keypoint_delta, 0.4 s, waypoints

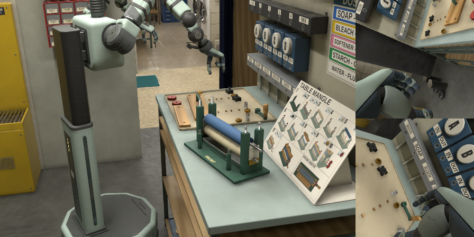R 161 530 1874, 6 99 -14, 91 0 42, 37, tips 12 5 104, 13 74 106, 6 37 63, -8 34 56. L -177 496 2426, 4 97 23, -98 0 18, 40, tips 12 -13 105, 18 -66 105, 3 -66 106, -11 -66 102. Base. Camera 1605, -1 38 93, 100 3 0

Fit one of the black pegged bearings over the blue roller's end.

R547541575525498499487498481t500516500i500486500m500500500r500499500 L500500501496500500504500496t499500500i500500500m500500500r500500500 B500500500
